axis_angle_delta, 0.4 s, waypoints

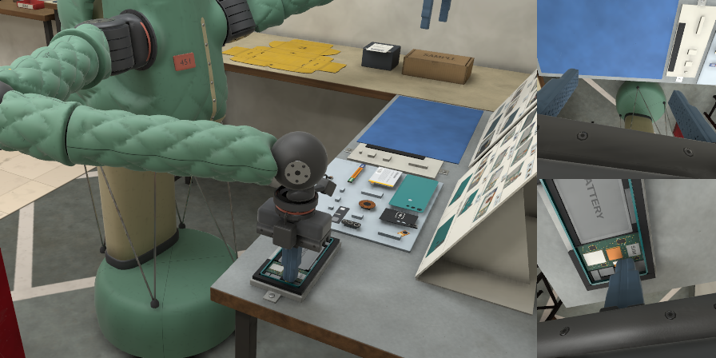R 806 -465 31, 0 -1 -100, 99 16 0, 0. L 694 315 316, 0 0 -100, 0 -100 0, 110. Camera 1212 -1102 600, -52 72 -46, 80 60 3

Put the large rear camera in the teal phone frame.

right position: -2.5 6.2 3.0; rotation: 0.55 0.34 0.76 0.7; gripper: 2.2
left position: -0.1 0.0 0.1; rotation: 0.10 -1.00 0.00 0.1
